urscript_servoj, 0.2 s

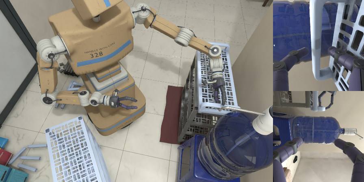R joints 16 28 -56 112 10 -5 20, 420 -3 665, 67 74 0, 0 0 100, 60, tips 0 -38 146, 0 38 146. L joints 70 36 -22 27 -56 12 19, 699 386 704, 80 -51 -33, -28 18 -94, 35, tips 0 26 146, 0 -26 146. Torso joints 233. Camera 872 -267 1588, -47 29 -83, 54 84 -1
servoj([0.2858, 0.4885, -0.9812, 1.9549, 0.1735, -0.0925, 0.3564]) # right
rq_move(134) # right
set_thumb([0.000, -0.038, 0.146]) # right
set_index([0.000, 0.038, 0.146]) # right
servoj([1.2279, 0.6253, -0.3808, 0.4725, -0.9731, 0.2063, 0.3298]) # left
rq_move(184) # left
set_thumb([0.000, 0.026, 0.146]) # left
set_index([0.000, -0.026, 0.146]) # left
set_torso([0.233])

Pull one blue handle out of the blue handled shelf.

rq_move(133) # right
set_thumb([0.000, -0.039, 0.147]) # right
servoj([1.3363, 0.5854, -0.5587, 0.3133, -0.9267, 0.3254, 0.3450]) # left
rq_move(183) # left
